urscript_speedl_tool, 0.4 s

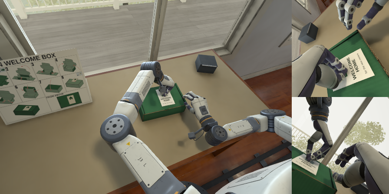R 261 644 466, -28 59 75, -20 -81 56, 20, tips 15 29 125, 23 64 125, 6 65 125, -10 41 66, -22 39 60. L 159 682 531, -3 100 0, -93 -3 -37, 0, tips 13 -41 121, 23 -47 125, 3 -50 125, -13 -51 122, -28 -53 109. Base. Camera 775, 7 80 59, 100 -9 0

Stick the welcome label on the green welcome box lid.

speedl(in_tool([-0.136, 0.046, 0.007, 0.10, 0.09, -0.10]), a=5) # right
rq_move(201) # right
set_thumb([0.000, 0.000, 0.000]) # right
set_index([0.000, 0.000, 0.000]) # right
set_middle([0.000, 0.000, 0.000]) # right
set_ring([0.000, 0.000, 0.000]) # right
set_little([0.000, 0.000, 0.000]) # right
speedl(in_tool([0.079, 0.005, 0.005, 0.00, 0.00, 0.00]), a=5) # left
rq_move(255) # left
set_thumb([0.000, 0.000, 0.000]) # left
set_index([0.000, 0.000, 0.000]) # left
set_middle([0.000, 0.000, 0.000]) # left
set_ring([0.000, 0.000, 0.000]) # left
set_little([0.000, 0.000, 0.000]) # left
set_base([0.000, 0.000, 0.000])
